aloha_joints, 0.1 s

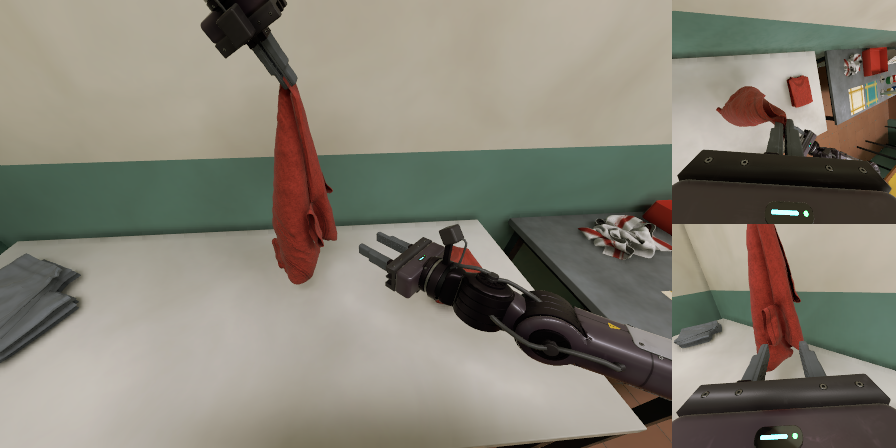R joints 66 71 -86 131 5 -15 74, 514 -53 304, 69 70 -15, 71 -70 -1, 42. L joints 144 12 -132 46 -68 74 130, 618 109 578, 25 -49 -84, -20 -87 45, 3. Torso joints 737. Base. Head 3 39. Camera 141 4 659, 77 4 -63, 5 -100 0
[2.509, 0.205, -2.312, 0.802, -1.182, 1.283, 2.267, 0.02, 1.151, 1.237, -1.498, 2.294, 0.089, -0.267, 1.293, 0.39, 0.737, 0.000, 0.000, 0.000, 0.052, 0.682]

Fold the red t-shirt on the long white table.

[2.516, 0.195, -2.390, 0.792, -1.124, 1.389, 2.209, 0.00, 1.152, 1.250, -1.496, 2.274, 0.080, -0.192, 1.289, 0.39, 0.737, 0.000, 0.000, 0.000, 0.050, 0.684]
